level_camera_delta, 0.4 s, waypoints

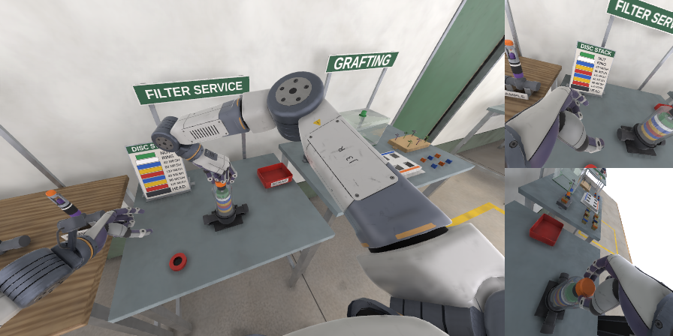R -110 415 415, 0 100 0, 99 0 11, 34, tips 16 23 124, 23 72 125, 6 72 124, -10 40 65, -21 39 59. L -332 459 283, 59 64 48, 63 0 -77, 50, tips 15 -2 124, 15 -92 125, 6 -43 74, -10 -40 66, -22 -39 59. Base. Camera 649, 0 65 76, 100 0 0

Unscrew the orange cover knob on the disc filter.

R500500500500412500483t501517496i500491499m500492498r500500500l500500499 L500499499501500501500t500500500i500499500m500500500r500500499l500500500 B500501500
